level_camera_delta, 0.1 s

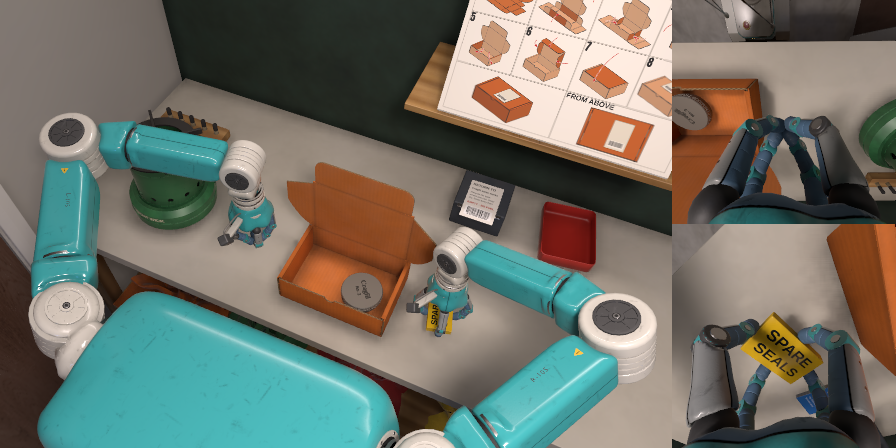R 223 1022 550, 0 100 -1, 18 1 98, 71, tips 0 -43 123, 29 0 123, 0 41 123, -30 0 123. L -150 934 668, 0 100 1, -94 0 -34, 5, tips 0 9 122, 6 0 122, 0 -9 122, -6 0 122. Base. Camera 1945, 1 80 60, 100 -1 0

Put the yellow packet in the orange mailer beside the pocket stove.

R478458491500487500485t500507499i491500497m500489499r510500497 L500500500500500500495t500498499i497500499m500503498r503500499 B500500500
